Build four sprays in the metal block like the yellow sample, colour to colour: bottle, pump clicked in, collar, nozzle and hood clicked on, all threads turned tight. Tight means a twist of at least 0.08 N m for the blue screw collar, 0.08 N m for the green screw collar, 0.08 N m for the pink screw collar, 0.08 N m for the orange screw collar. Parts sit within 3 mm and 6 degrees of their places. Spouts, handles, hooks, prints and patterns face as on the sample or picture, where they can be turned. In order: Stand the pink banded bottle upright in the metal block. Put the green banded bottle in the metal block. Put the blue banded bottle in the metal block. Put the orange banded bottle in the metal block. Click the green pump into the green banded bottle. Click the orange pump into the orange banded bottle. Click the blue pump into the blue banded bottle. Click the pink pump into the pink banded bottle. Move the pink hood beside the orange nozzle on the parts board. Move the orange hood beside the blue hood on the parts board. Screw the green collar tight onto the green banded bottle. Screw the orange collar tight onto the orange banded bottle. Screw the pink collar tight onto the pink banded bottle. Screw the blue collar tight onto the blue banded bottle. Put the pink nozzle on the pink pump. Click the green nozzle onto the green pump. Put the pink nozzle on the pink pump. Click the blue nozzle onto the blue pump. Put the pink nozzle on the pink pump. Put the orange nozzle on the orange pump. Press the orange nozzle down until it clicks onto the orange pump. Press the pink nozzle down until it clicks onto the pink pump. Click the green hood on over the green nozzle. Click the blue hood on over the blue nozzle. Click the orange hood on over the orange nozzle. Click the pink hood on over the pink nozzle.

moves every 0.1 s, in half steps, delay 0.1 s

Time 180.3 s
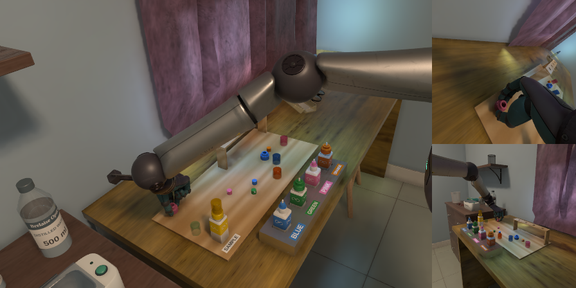C532 R456652418500600500512500599021t515527624i523563625m507562625r490540565l479539559e534561403

R520492504499494502500t501509498i500496499m499495498r500500497l501500497
R543484506499484502500t500510498m499494498r500500497
R569474510500474500500m500494498r500500497l501500497
R592466513500464500500r500500497
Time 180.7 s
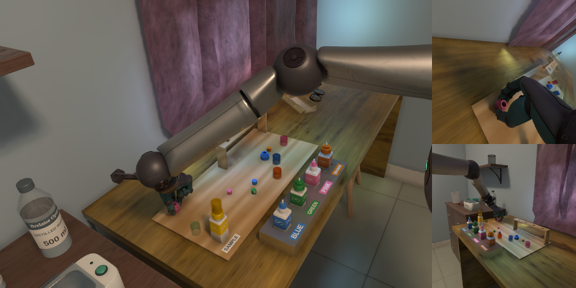C532 R458651418499600500508500600020t515527624i524563625m506563625r490540561l479539556e536557407

R614460515500456500500l500500498e575400603
R635454517500448500500t500511498i499495499m500493498r500501498l500501498
R652450517500442500500t500513497i499494499m500492497
R668446517499438497500l500501499
